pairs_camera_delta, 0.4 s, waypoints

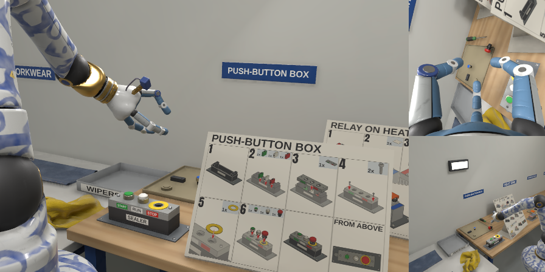R -115 -33 958, 70 45 55, -40 89 -23, 58, tips 0 -37 146, 32 18 146, -32 18 147. Base. Camera 468, 3 -97 -23

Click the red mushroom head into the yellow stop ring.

position x=+1 y=+0 z=+1 rotation rx=-0.1 ry=+0.0 rz=+0.1 grip=+1 index index_x=+0 index_y=+0 index_z=+0 middle middle_x=+0 middle_y=+0 middle_z=+0 | base forward=+58 left=-4 turn_left=+0.1
